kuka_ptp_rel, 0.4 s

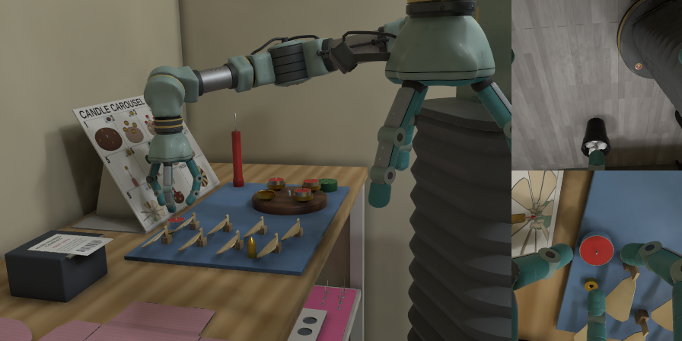R joints 78 40 -85 59 -127 100 28, 608 -368 65, 0 0 -100, -77 64 0, 49, tips 0 -32 146, 28 16 147, -28 16 147. L joints 92 64 -72 132 -123 131 -67, 347 289 255, 0 0 -100, 0 -100 0, 142, tips 0 82 147, 71 -41 147, -71 -41 147. Torso joints 425. Base. Camera 590 781 389, -13 -96 -23, -99 15 -4

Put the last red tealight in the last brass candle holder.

R: PTP_REL {A1 -2.15, A2 -0.86, A3 0.50, A4 -1.79, A5 0.17, A6 -2.37, A7 0.15}
R: GRIP(48.3)
